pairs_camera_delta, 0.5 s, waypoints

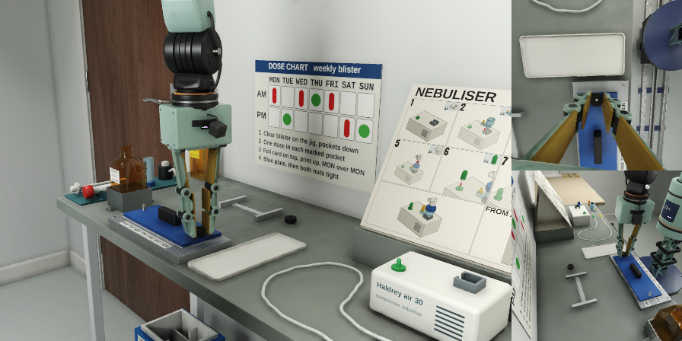R -115 106 1002, 0 97 25, -85 13 -51, 26. Camera 408, 0 -97 -24

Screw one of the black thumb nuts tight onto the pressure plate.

position x=+0 y=+0 z=+0 rotation rx=+0.1 ry=+13.9 rz=+3.8 grip=+11
